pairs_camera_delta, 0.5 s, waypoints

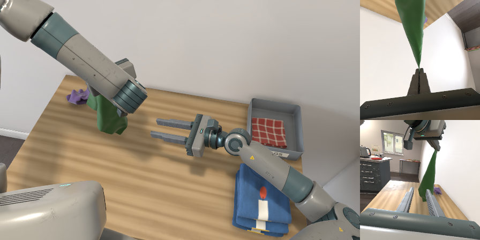R -73 27 873, -93 -14 33, 31 -77 56, 41. L -266 -185 821, -55 -49 68, -82 45 -35, 2. Base. Camera 961, 2 -58 -81

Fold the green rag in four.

R: position x=+0 y=+0 z=+0 rotation rx=+0.1 ry=+0.0 rz=+0.0 | L: rotation rx=+0.1 ry=+0.1 rz=+0.0 grip=+1 | base forward=+0 left=+0 turn_left=+0.0
